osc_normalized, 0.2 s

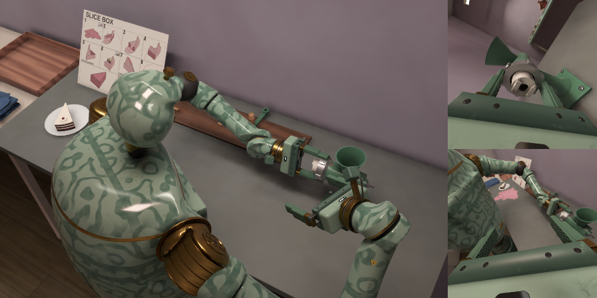R 343 -214 1246, -9 90 -43, 99 10 1, 110. L 542 -10 1011, 47 -88 0, -21 -11 -97, 70. Base. Camera -89 -749 2119, 28 63 -72, 86 -49 -9

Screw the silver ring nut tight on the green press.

[0.000, 0.000, 0.000, 0.000, 0.000, 0.000, -1.00, 0.000, 0.000, 0.000, 0.289, -0.550, 0.004, -0.09, 0.000, 0.000, 0.000]
